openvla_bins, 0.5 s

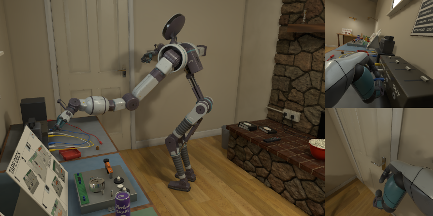R -191 -493 2892, -35 91 -22, -79 -17 58, 14, tips 24 35 133, 26 83 135, 9 55 93. L -713 149 1719, -54 80 -27, -49 -4 87, 0, tips 25 -41 134, 28 -68 136, 9 -55 81. Base. Camera 1446, 1 -96 -28

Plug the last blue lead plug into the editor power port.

128 128 128 128 128 128 29 128 128 128 128 128 128 128 128 128 123 129 126 128 128 128 0 128 128 128 128 128 128 128 128 128 128 128 128
